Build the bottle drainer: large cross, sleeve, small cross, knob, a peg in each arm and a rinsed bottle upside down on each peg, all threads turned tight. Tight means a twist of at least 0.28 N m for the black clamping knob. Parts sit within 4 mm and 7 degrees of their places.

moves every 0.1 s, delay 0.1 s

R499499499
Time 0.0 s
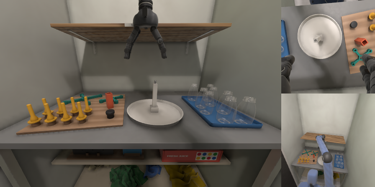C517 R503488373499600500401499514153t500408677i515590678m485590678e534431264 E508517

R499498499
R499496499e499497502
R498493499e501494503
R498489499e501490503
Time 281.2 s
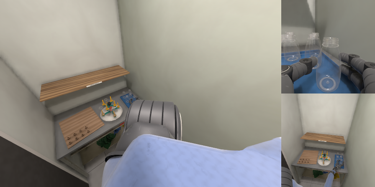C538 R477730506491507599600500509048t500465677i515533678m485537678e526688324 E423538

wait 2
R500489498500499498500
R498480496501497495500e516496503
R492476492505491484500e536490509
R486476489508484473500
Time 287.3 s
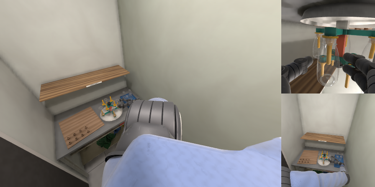C538 R431716472402495481519499402071t500452677i515545678m485547678e535641390 E423538

R523499505476510498500i500501500
R510498504472512498500
R504496504470514500500
R504497503470514502500
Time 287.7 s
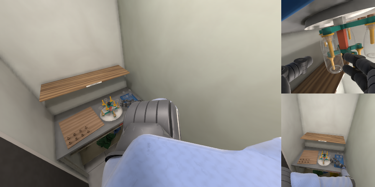C538 R439716475400494497505465406072t500452677i515546678m485547678e549640386 E423538

R505497503471513502500
R505496503471513503500e522503485
R504496503471514505500
R504496503471514507500
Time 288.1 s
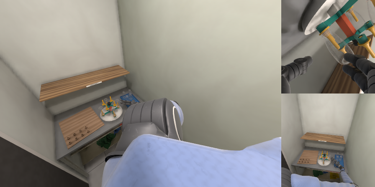C538 R441715478402495521490427432072t500452677i515546678m485547678e563640379 E423538

R505497502472514508500
R504497502473515509500
R504498503473515511500
R504499503473515512500
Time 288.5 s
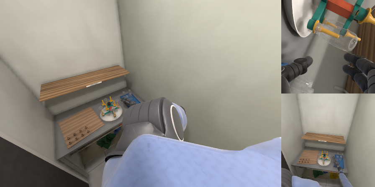C538 R443714481410497543490404473072t500452677i515546678m485547678e572645368 E423538

R504502503474516514500
R504502503476516515500
R504503503477516516500e488530467
R504504503478517517500e483530468
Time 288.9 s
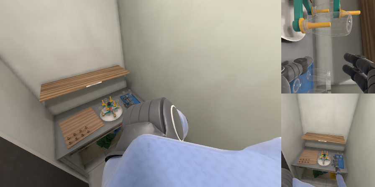C538 R446716483423501564509401513072t500452677i515546678m485547678e573657354 E423538

R504506503480517519500e476534465
R504507503481517520500
R504507503482517520500
R504507503483518521500
